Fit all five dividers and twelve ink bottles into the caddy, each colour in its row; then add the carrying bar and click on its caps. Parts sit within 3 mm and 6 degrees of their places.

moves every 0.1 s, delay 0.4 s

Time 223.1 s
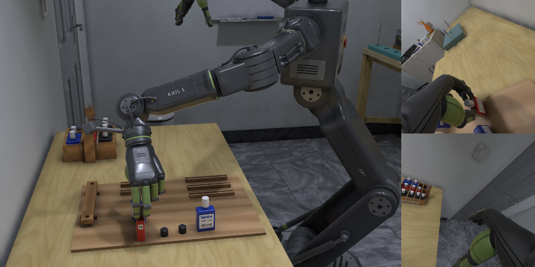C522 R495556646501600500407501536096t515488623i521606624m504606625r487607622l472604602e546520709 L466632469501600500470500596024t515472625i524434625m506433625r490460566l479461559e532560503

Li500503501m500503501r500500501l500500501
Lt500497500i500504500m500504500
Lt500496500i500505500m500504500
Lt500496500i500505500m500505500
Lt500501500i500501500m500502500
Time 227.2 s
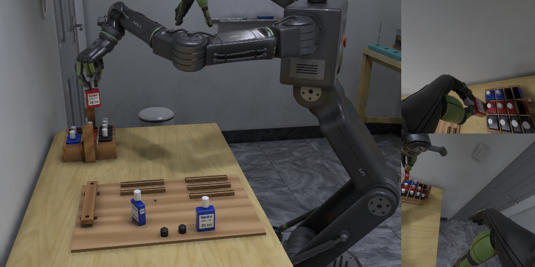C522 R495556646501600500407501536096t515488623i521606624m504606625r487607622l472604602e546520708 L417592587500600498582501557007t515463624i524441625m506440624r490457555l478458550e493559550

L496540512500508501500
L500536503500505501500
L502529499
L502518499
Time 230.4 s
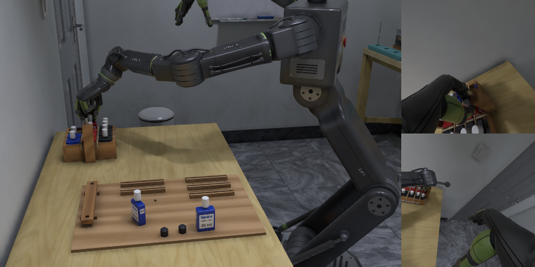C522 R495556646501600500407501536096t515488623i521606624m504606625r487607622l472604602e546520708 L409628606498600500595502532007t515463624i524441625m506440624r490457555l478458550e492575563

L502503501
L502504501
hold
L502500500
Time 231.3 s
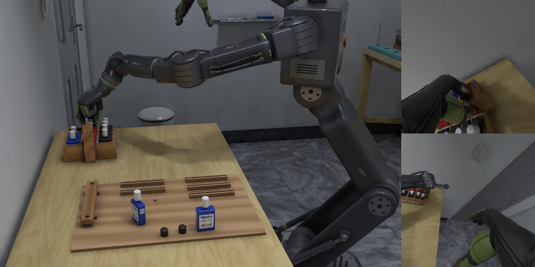C522 R495556646501600500407501536096t515488623i521606624m504606625r487607622l472604602e546520708 L409632606498600500595502532007t515463624i524441625m506440624r490457555l478458550e493576564

Lt500503500i500497500m500497500
Lt500504500i500496500m500496500
Lt500503500i500497500m500497500
Lt500503500i500498500m500499500r500501501l500500501
Lt500503500r500502504l500501503
L502496500i500499500l501503504
L501484500r500502506l500501504
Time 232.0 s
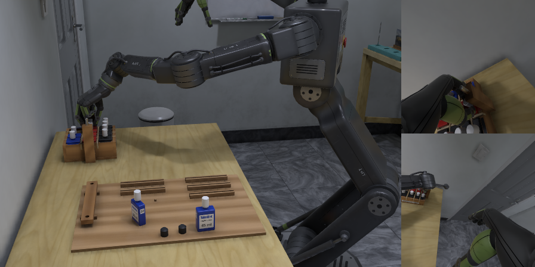C522 R495556646501600500407501536096t515488623i521606624m504606625r487607622l472604602e546520708 L409633606498600500595502532015t515467624i524438625m506436625r490457555l478458550e493576564

L502470500t500501500r500500504l500501503
L506459495500502500500r500500503l500500502
L511455487500503499500t500503500i500497500m500498500r500500502l501500502
L519467474500504499500r500500502e506488463
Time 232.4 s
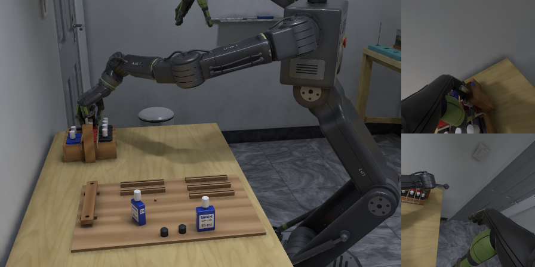C522 R495556646501600500407501536096t515488623i521606624m504606625r487607622l472604602e546520708 L410632606498600500595502531018t515470624i524437625m506436625r490459559l478460554e493576563

L528485463500505500500l501500502e514495449
L532496457500505500500r500500502l500500502e520498445
L533500456500505499500e524498448
L532502457500504499500l500500501e527496452
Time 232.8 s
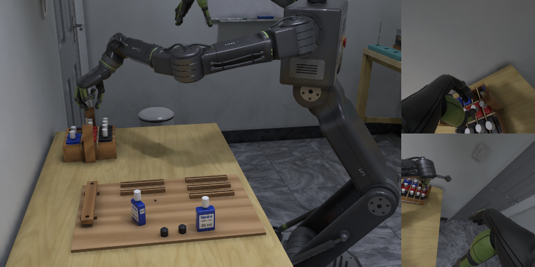C522 R495556646501600500407501536096t515488623i521606624m504606625r487607622l472604602e546520708 L412615602498600500596502529021t515471624i524435625m506435625r490459563l478460557e492570557

L532502458500504499500r500501501
L532503457500504499500
L532502457500504499500l500500501
L533501456500504499500
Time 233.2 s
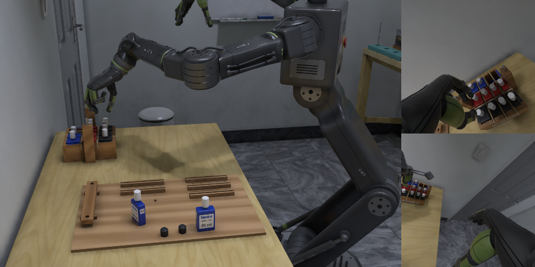C522 R495556646501600500407501536096t515488623i521606624m504606625r487607622l472604602e546520708 L426613583498600500598502521024t515473624i524433625m506434625r490459565l478460559e501568533

L533501457500504500500
L532501458500504500500
L532501457500504499500
L532501457500504499500
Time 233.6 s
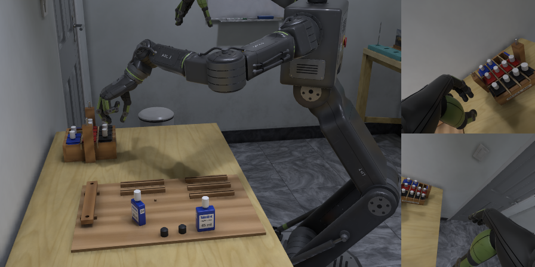C522 R495556646501600500407501536096t515488623i521606624m504606625r487607622l472604602e546520708 L439615564499600500599501516024t515473624i524433625m506434625r490460566l479461559e516565514

L532501457500504499500
L531502458500504500500e545480487
L532502457500504500500e545479491
L532501457501504500500e543479495
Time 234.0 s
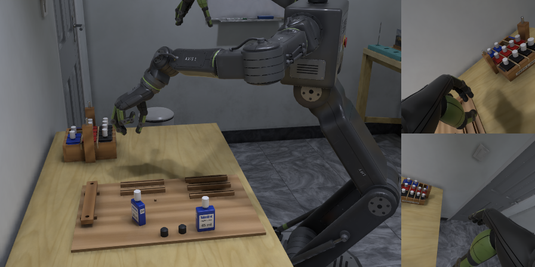C522 R495556646501600500407501536096t515488623i521606624m504606625r487607622l472604602e546520708 L453616545499600500600501510024t515473624i524433625m506434625r490460566l478461560e535556501

L532501457500504499500
L531501457500504499500
L531502457500504500500
L532501457500504500500
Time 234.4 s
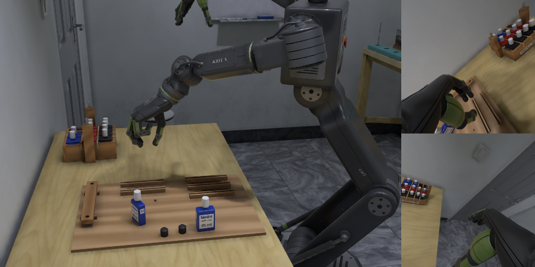C522 R495556646501600500407501536096t515488623i521606624m504606625r487607622l472604602e546520709 L467617526499600500600501503024t515473624i524433625m506434625r490460566l478461560e555546495

L532501457499504499500e531502502
L532501456499504500500
L532502457500504500500
L532502458500505499500
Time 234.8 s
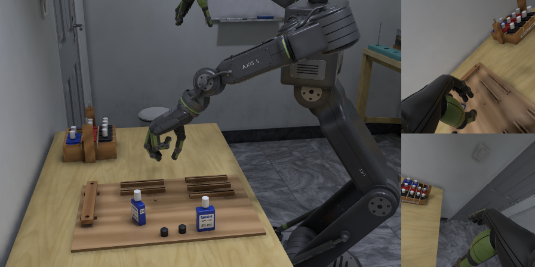C522 R495556646501600500407501536096t515488623i521606624m504606625r487607622l472604602e546520708 L481618507500600501600500497024t515473624i524433625m506434625r490460566l478461560e571537495

L530503461500505499500
L522510472500504500500
L513517485499503500500
L505513494
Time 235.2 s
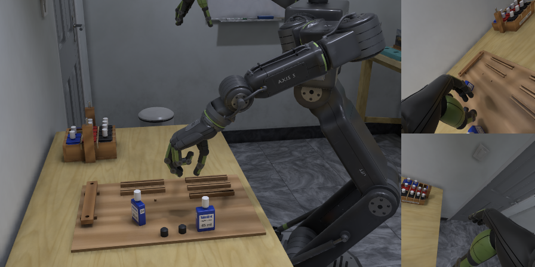C522 R495556646501600500407501536096t515488623i521606624m504606625r487607622l472604602e546520708 L495619487500600501600500492024t515473624i524433625m506434625r490460566l478461560e586542496

hold
hold
hold
L501506501500500499500
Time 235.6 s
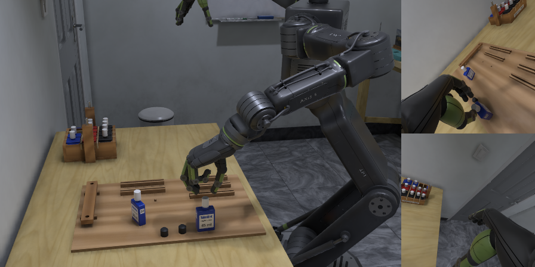C522 R495556646501600500407501536096t515488623i521606624m504606625r487607622l472604602e546520708 L503624477500600501599500486024t515473624i524433625m506434625r490460566l478461560e592551497

L501513500501499499500
L501515500501499499500
L501513501
L500507501
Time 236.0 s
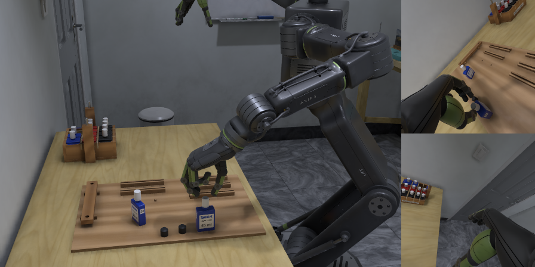C522 R495556646501600500407501536096t515488623i521606624m504606625r487607622l472604602e546520709 L503625476501600500599499486024t515473624i524433625m506434625r490460566l478461560e592552497

hold
hold
hold
L501499501t500498500i499501500
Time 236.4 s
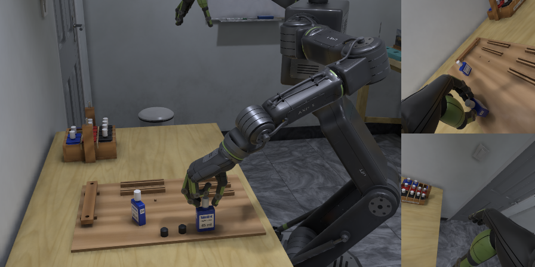C522 R495556646501600500407501536096t515488623i521606624m504606625r487607622l472604602e546520708 L503632476502600502599498487024t515473624i524433625m506434625r490460566l478461560e590554496

Lt501494499i499503499m500502499r500499498l501500498
L501499501t500499500i500501500m500500501r499500500l501500500
Lt501496499i500503500m500502500r500500499l500500499
Lt500501500i500499500m500499500r500500501l500500501
Lt500496499i500502499m500502499r500500499l500500499
Lt500499501i500504500m500504500r500500501l500500501
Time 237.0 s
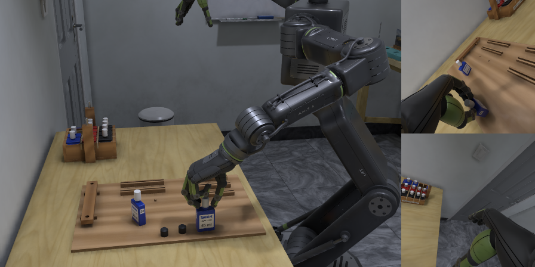C522 R495556646501600500407501536096t515488623i521606624m504606625r487607622l472604602e546520708 L503632476502600501599498487020t515469624i524435625m506435625r490460565l479461559e590555496

Li500503501m500503501
Lt500499501i500502501m500503501
Lt500497500i500504500m500504500
Lt500496500i500506500m500505500
Lt500496500m500505500
Lt500499500i500501500m500501500
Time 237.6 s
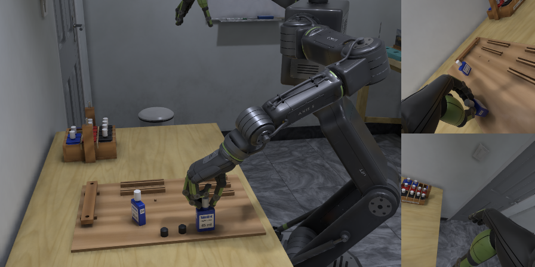C522 R495556646501600500407501536096t515488623i521606624m504606625r487607622l472604602e546520708 L503632476502600501599498487014t515468624i524438625m506438625r490460566l478461560e590555496

L501499501t500494498i499502499m500502499r500500499l501500499
Lt501489496i499503498m500504497r500500497l501500497
Lt501488496i499505498
L496496506t501488496i499506498m500506497r500500497
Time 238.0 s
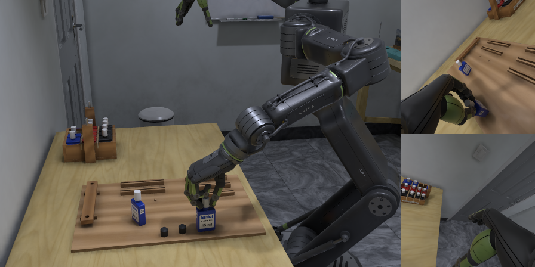C522 R495556646501600500407501536096t515488623i521606624m504606625r487607622l472604602e546520708 L503632476502600501599498487010t515467625i524442626m506441626r490460566l478461560e590555496

L487492516r500500497l500500498
L477487527500501500500r500500497l500500498
L471484535r500500497l501500498
L468483539499501501500r500500497l501499498
L467483541
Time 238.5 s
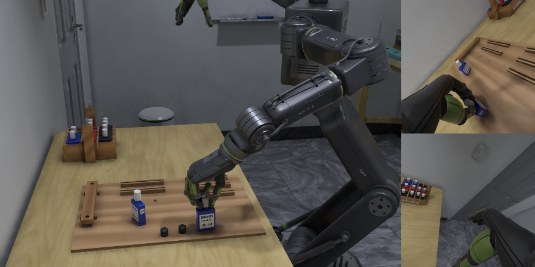C522 R495556646501600500407501536096t515488623i521606624m504606625r487607622l472604602e546520708 L503632477502600501599498487008t516464624i524442625m506441625r490460563l479461557e590554496

L467482540500501501500r500499497l500500498
L468482540l500500498
L468482539
L468482539501501500500
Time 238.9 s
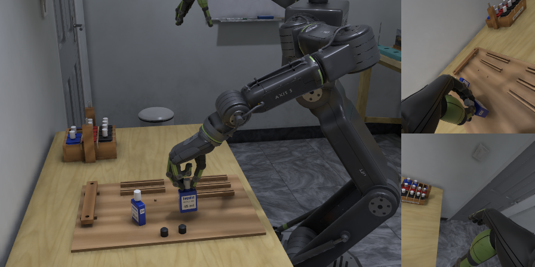C522 R495556646501600500407501536096t515488623i521606624m504606625r487607622l472604602e546520708 L489625493501600500599499486008t516464624i524442626m507441625r490460560l479460554e579544494

L468482540t501490497i499506498r499499499l500499499
L468482540500501501500
L468482540
L468482540r500498499l500499499
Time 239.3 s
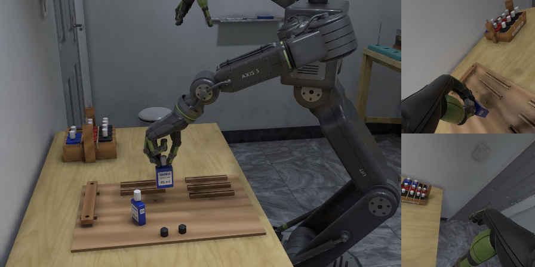C522 R495556646501600500407501536096t515488623i521606624m504606625r487607622l472604602e546520708 L474618510501600501599499485008t516464624i524442626m507441625r491459557l479460552e565542494

L468482538500500501500
L469482538500501501500
L469482539
L469483539500501501500
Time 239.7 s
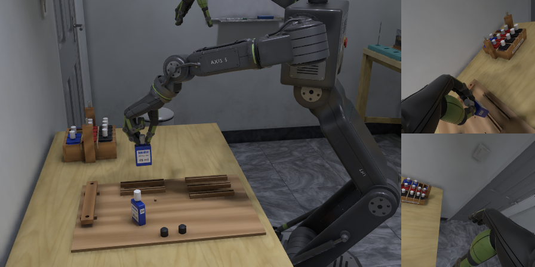C522 R495556646501600500407501536096t515488623i521606624m504606625r487607622l472604602e546520708 L459611527501600501599500483007t516464624i524442625m507441625r490459556l478459551e550548496

L468482540e456517523
L468482540e456512528
L468481540500501501500
L470483538
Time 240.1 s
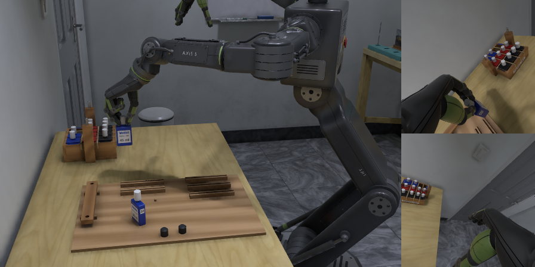C522 R495556646501600500407501536096t515488623i521606624m504606625r487607622l472604602e546520708 L446605541500600501598500483007t516464624i524443625m507441625r490457556l478458551e537555500

L469482539
L469482539499501501500
L469482540
L469482539500501501500
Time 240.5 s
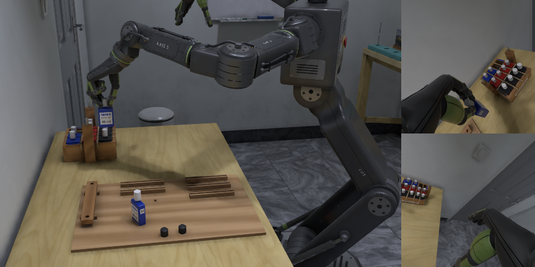C522 R495556646501600500407501536096t515488623i521606624m504606625r487607622l472604602e546520708 L430597561500600501598501481007t516464624i524443625m507441625r490457556l478458551e514562515

L468484539500501502500
L468487539
L472500535500501502500
L478521529
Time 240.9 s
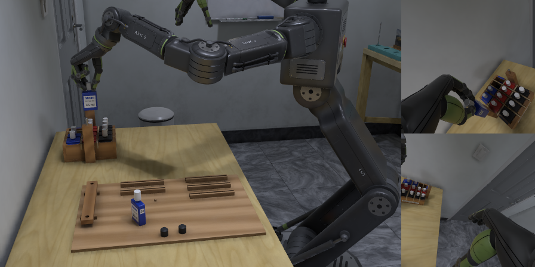C522 R495556646501600500407501536096t515488623i521606624m504606625r487607622l472604602e546520708 L417591576500600500598500480007t516464624i524443625m507441625r490457556l478458551e503561529

L486537517e495511524
L494545507e498517510
L499542500e501518501
L502536498500500501500
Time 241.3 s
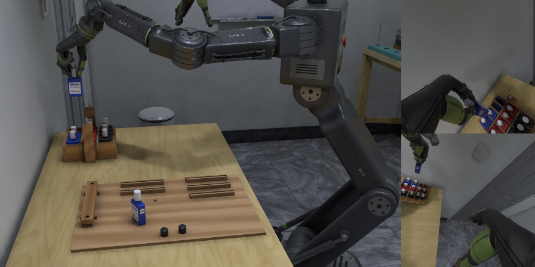C522 R495556646501600500407501536096t515488623i521606624m504606625r487607622l472604602e546520708 L403587592499600501598502479007t516464624i524443625m507441625r490457556l478458551e492558552

L502528499
L502526501
L501518502
hold
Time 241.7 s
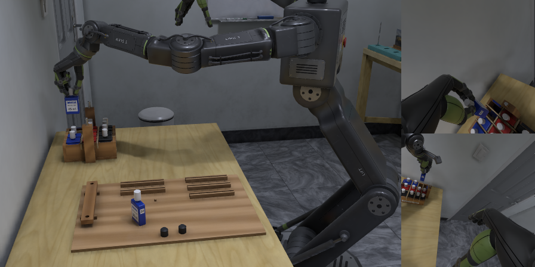C522 R495556646501600500407501536096t515488623i521606624m504606625r487607622l472604602e546520708 L398605597498600501598502478007t516464624i524443625m507441625r490457556l478458551e491564558

L502499500
hold
hold
hold
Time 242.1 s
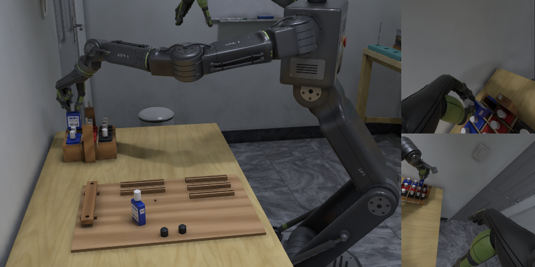C522 R495556646501600500407501536096t515488623i521606624m504606625r487607622l472604602e546520708 L398617597498600501598502478007t516464624i524443625m507441625r490457556l478458551e492569558

hold
hold
L503498500
hold
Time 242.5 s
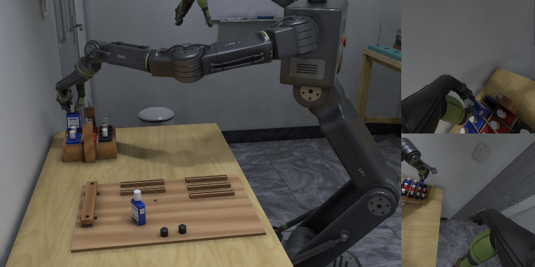C522 R495556646501600500407501536096t515488623i521606624m504606625r487607622l472604602e546520708 L398617597497600501598503478007t516464624i524443625m507441625r490457556l478458551e492569558

hold
hold
L501499501
L501501501500499499500
L501502500501497498500
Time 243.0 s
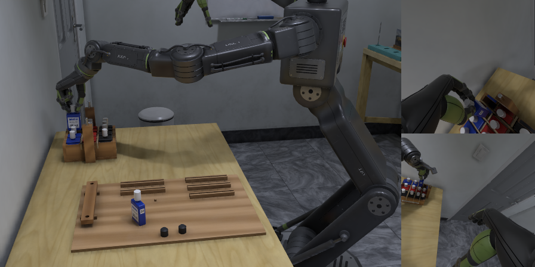C522 R495556646501600500407501536096t515488623i521606624m504606625r487607622l472604602e546520708 L399617597497600501598503478007t516464624i524443625m507441625r490457556l478458551e492569557

L502503500
L502503501
L502504501
L502504501
L502504500
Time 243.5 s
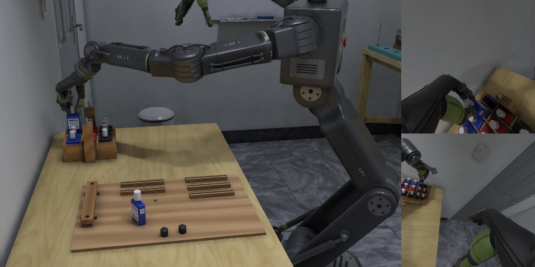C522 R495556646501600500407501536096t515488623i521606624m504606625r487607622l472604602e546520708 L398618597499600501598501480007t516464624i524443625m507441625r490457556l478458551e492570558

L502504500
L502504500
L502503501
L502503501
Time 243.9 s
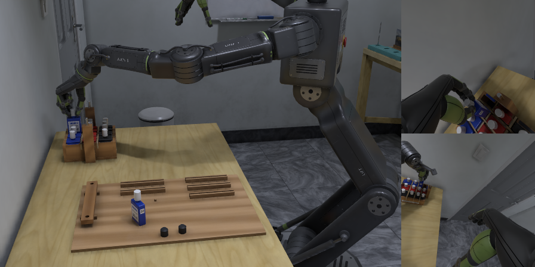C522 R495556646501600500407501536096t515488623i521606624m504606625r487607622l472604602e546520708 L398621597499600502598501481007t516464624i524443625m507441625r490457556l478458551e492571559

L502504500
L502504500
L502504500
L502504500
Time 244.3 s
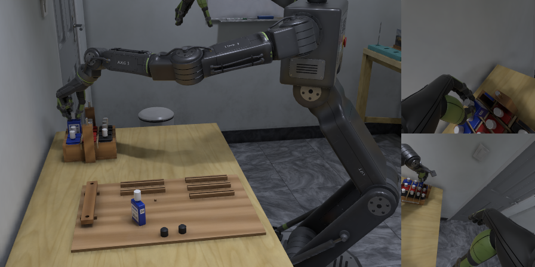C522 R495556646501600500407501536096t515488623i521606624m504606625r487607622l472604602e546520708 L398623597499600502598501481007t516464624i524443625m507441625r490457556l478458551e492572559

L502504501
L501503501
L502503501
L502504500
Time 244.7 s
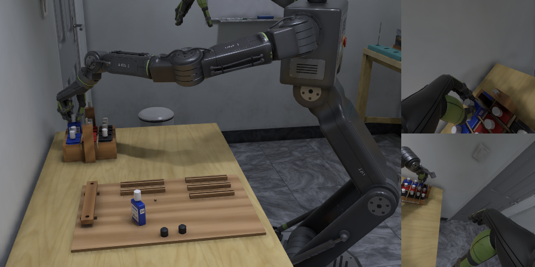C522 R495556646501600500407501536096t515488623i521606624m504606625r487607622l472604602e546520708 L398625597499600502598501481007t516464624i524443625m507441625r490457556l478458551e493573560

L502504500
L502504501
L502504501
L502503500
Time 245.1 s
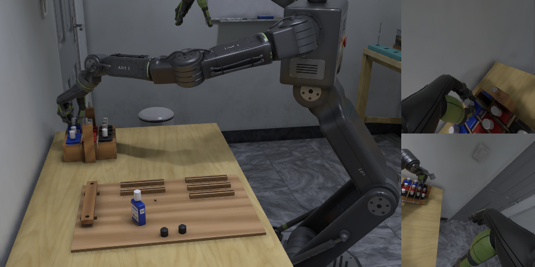C522 R495556646501600500407501536096t515488623i521606624m504606625r487607622l472604602e546520708 L398628597499600502598501481007t516464624i524443625m507441625r490457556l478458551e493574561

L502503500
L502504500
L502503500
hold
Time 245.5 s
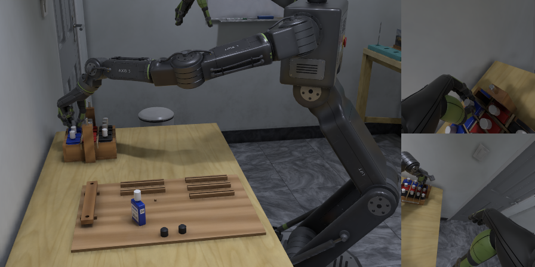C522 R495556646501600500407501536096t515488623i521606624m504606625r487607622l472604602e546520708 L398631597499600502598501481007t516464624i524443625m507441625r490457556l478458551e493575562

hold
hold
Lt501494499i499503499m499504499
Lt500499500i500501500m500501500
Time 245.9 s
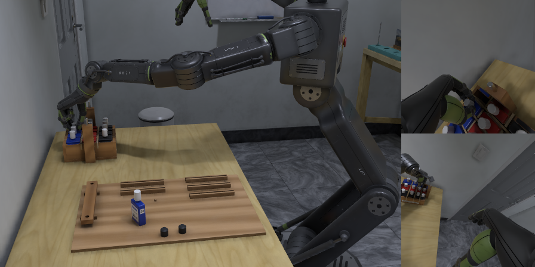C522 R495556646501600500407501536096t515488623i521606624m504606625r487607622l472604602e546520708 L398632597499600502598501481007t516464624i524443625m507441625r490457556l478458551e493576562

Lt500502500i500498500m500498500
Lt500504500i500496500m501496500
Lt500504500i500495500m500495500
Lt500503500
hold
Li500498500r500500501l500500501
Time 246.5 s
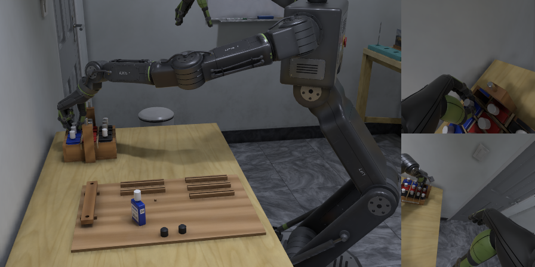C522 R495556646501600500407501536096t515488623i521606624m504606625r487607622l472604602e546520708 L398633596499600502598501481012t516467624i524441625m507439625r490457556l478458551e493576562

L502491501r500502504l500502504
L502477501t500501500r500501504l500501503
L503463500500497500500r500502507l500501504
L504455497500492500500i499500500
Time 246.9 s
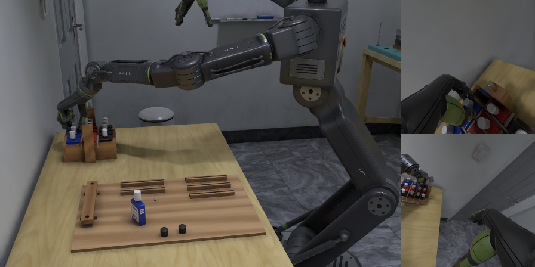C522 R495556646501600500407501536096t515488623i521606624m504606625r487607622l472604602e546520708 L398633596499600502598501481018t516469624i524437626m506436625r490457556l478458551e493576562

L508455491500488500500t500503500i499498500m500498500r500500504l501502504e498480485
L514463481500486500500r500500502
L516475476499484499500r500500502l501501503
L514487478500483499500
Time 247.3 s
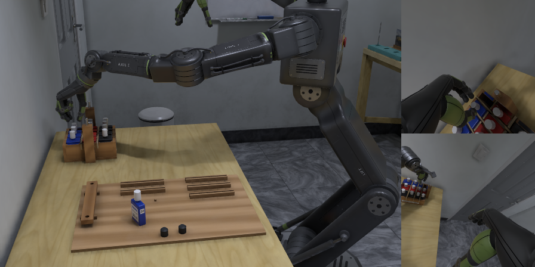C522 R495556646501600500407501536096t515488623i521606624m504606625r487607622l472604602e546520708 L398622596499600502599501484019t516470624i524436626m506436625r490459562l478459555e493573560

L515495477500483499500
L520499468499482499500l500500501
L524499461499482499500
L526499459500482499500
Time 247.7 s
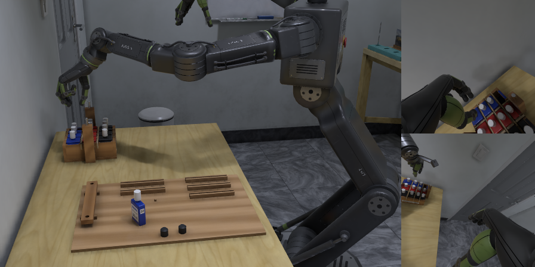C522 R495556646501600500407501536096t515488623i521606624m504606625r487607622l472604602e546520708 L403608588499600501600501507024t515473624i523434626m507434625r490459565l479461559e494566550

L526500458500482500500
L525500459500482499500
L525500459500482499500
L525500460500482499500e516495477
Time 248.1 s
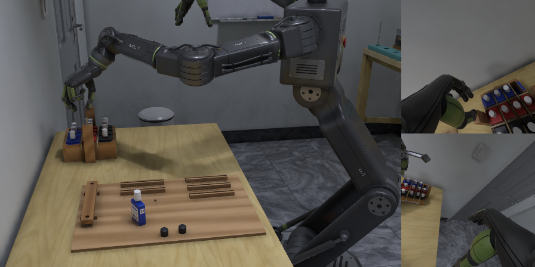C522 R495556646501600500407501536096t515488623i521606624m504606625r487607622l472604602e546520708 L412608573499600500594501533024t515473624i523434626m507434625r490459566l479461560e498567539

L525499459500482499500e517495478
L525499459500482499500e515495481
L525500458499482499500
L525499459500482499500
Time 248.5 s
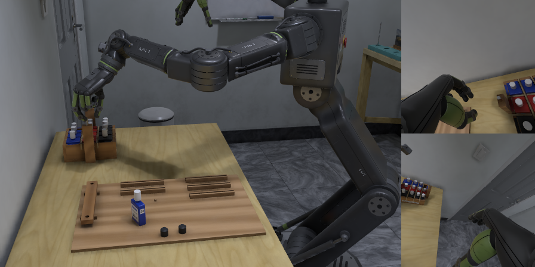C522 R495556646501600500407501536096t515488623i521606624m504606625r487607622l472604602e546520708 L424608553499600500579501561024t515473624i523434626m507434625r490459566l479461560e508566523

L525499459500482499500
L525500459500482499500
L525500459500482499500
L525499459500482499500
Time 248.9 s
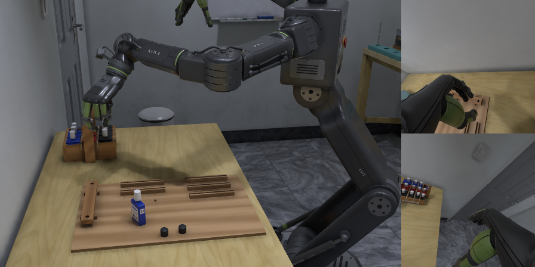C522 R495556646501600500407501536096t515488623i521606624m504606625r487607622l472604602e546520708 L434609534500600500560500580024t515473624i523434626m507434625r490459566l479461560e516564514

L525499459500482499500
L525500459500481499500
L525499460500482500500
L525499460500482500500
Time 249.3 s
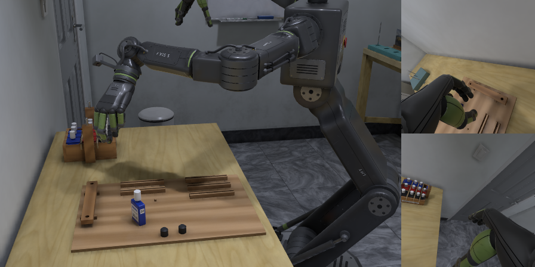C522 R495556646501600500407501536096t515488623i521606624m504606625r487607622l472604602e546520708 L445609516501600500535500594024t515473624i523434626m507434625r490459566l479461560e524561507

L522499463500482499500
L517501473500482499500
L513509480500483499500
L512523481500484499500
